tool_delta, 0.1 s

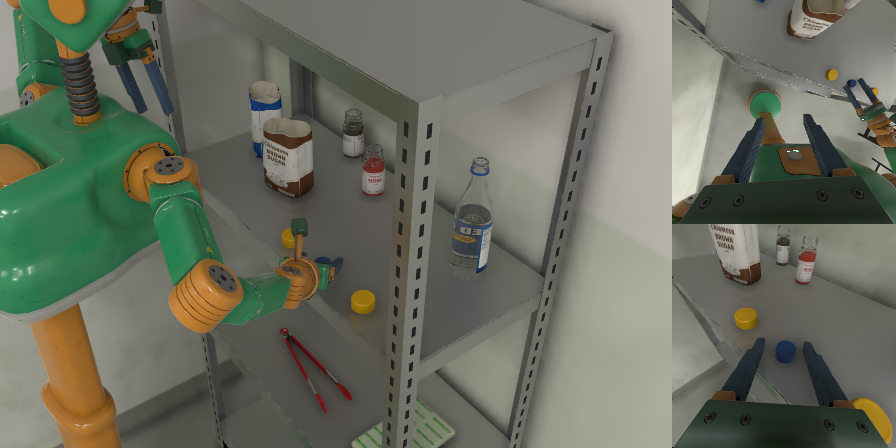R -33 855 1033, 20 48 85, 97 0 -22, 56. L -329 626 1190, 24 97 -5, 84 -24 -49, 56. Camera 1908, 0 60 80, 100 1 0

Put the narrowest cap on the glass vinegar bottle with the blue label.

R500500500500499500500 L499500500
